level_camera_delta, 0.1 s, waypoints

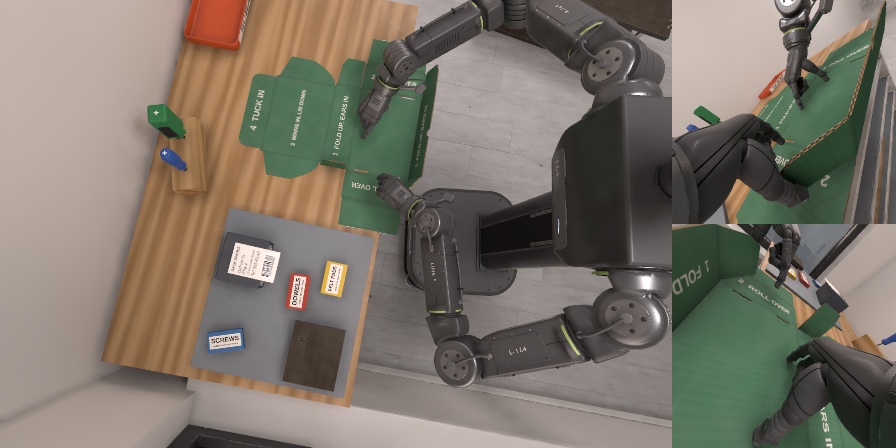R 123 1034 417, -1 100 0, -56 -1 -83, 62, tips 12 -12 102, 13 89 103, 5 37 63, -8 33 56, -18 33 50. L 156 1001 224, -17 97 19, 65 25 -72, 41, tips 12 -3 104, 13 -76 105, 5 -37 63, -8 -34 55, -18 -32 50. Base. Camera 1865, 2 99 13, 100 -2 0

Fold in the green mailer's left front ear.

R502511502500500499485t500506501i501486503m500500500r500500500l499501501 L479494539498499498499t499499500i500500500m500500500r499500500l500500500 B500500500
